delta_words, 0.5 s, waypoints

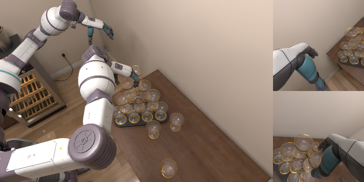R -142 786 619, 1 100 -1, 99 -1 -12, 80, tips 22 8 153, 30 108 155, 6 108 154. L -306 718 926, 0 100 0, -96 0 -29, 119, tips 21 13 152, 30 -130 154, 6 -130 154. Camera 1123, -9 81 58, 99 11 0

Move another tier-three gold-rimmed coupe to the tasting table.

R left 3 up 16 near 14 ccw 2 close 16t500512500i500490500m500494500 L right 0
